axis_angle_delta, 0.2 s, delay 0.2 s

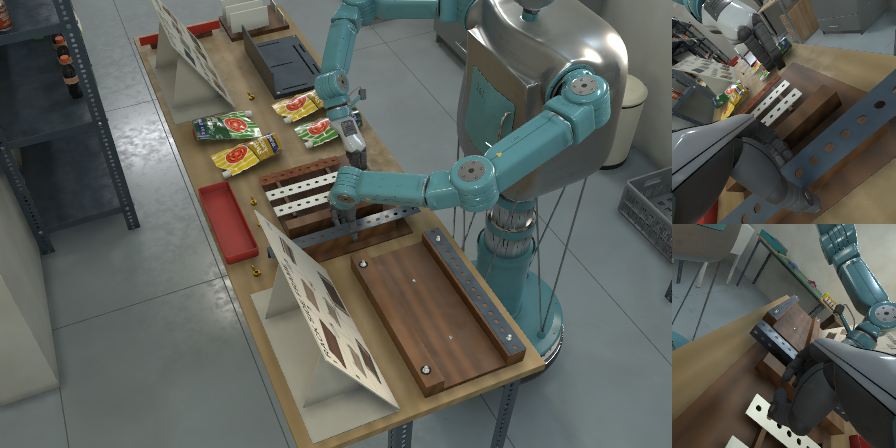R 448 -99 948, 0 3 -100, 0 100 3, 5, tips 18 33 107, 18 62 108, 6 44 74. L 539 36 896, 0 11 -99, -2 99 11, 49, tips 23 3 125, 21 -61 125, 4 -61 126. Base. Camera 997 1253 2178, -24 -67 -70, -93 37 -3

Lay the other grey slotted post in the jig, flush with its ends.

right gripper: 0.5; thumb: 0.0 -0.1 -0.1; index: 0.0 0.0 0.0; middle: 0.0 0.0 -0.1
left position: 0.0 0.0 0.0; gripper: 1.9; thumb: -0.9 -1.7 -0.1; index: 0.0 1.1 -0.1; middle: 0.0 1.1 -0.3
base: 0.0 0.0 0.0
